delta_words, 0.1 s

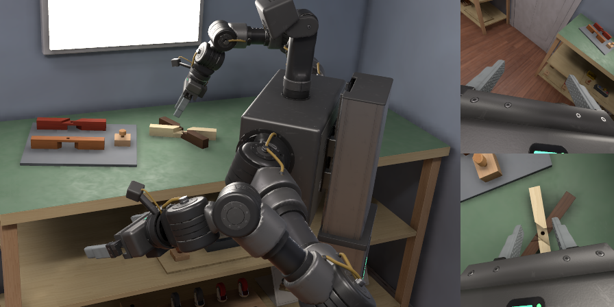R -101 887 2168, -44 90 -1, -2 0 100, 52. L -155 712 1116, -68 50 54, 58 -10 81, 110. Base. Camera 983, 3 43 90, 100 -8 0

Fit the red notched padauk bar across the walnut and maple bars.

R left 57 ccw 1 L right 0
